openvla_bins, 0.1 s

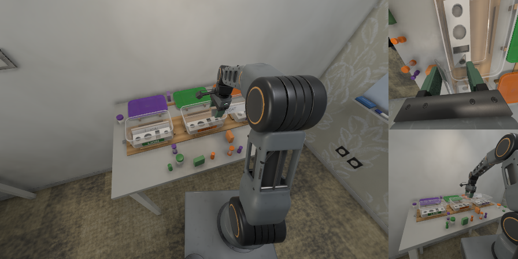R 106 -93 702, -12 61 79, -33 -77 54, 53. Base. Head -2 52. Camera 642, 0 -61 -79

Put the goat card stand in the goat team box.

112 118 128 128 127 131 130 128 128 128 128 128
